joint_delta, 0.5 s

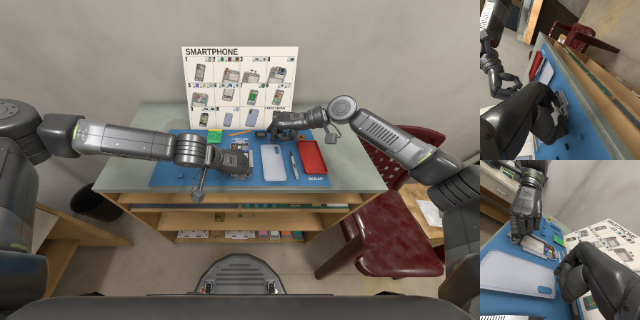R joints 65 49 -65 93 112 -51 -49, 506 -119 64, 9 33 -94, 24 91 34, 0, tips 21 45 80, 17 48 124, 6 44 75, -10 40 66, -23 39 60. L joints 94 36 -110 121 53 -39 4, 408 17 15, 42 5 -91, 0 100 5, 9, tips 17 -30 106, 18 -64 107, 6 -43 74, -10 -40 66, -22 -40 59. Torso joints 293. Base. Head 0 50. Camera 89 -1 496, 61 0 -79, 0 -100 0

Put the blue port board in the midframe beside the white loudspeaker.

Rt500500500i500500501m500499500r500500500l500500500 L515502505506521495494502t500502500i499499500m500500500r500500500l500500500 B500500500 E499499
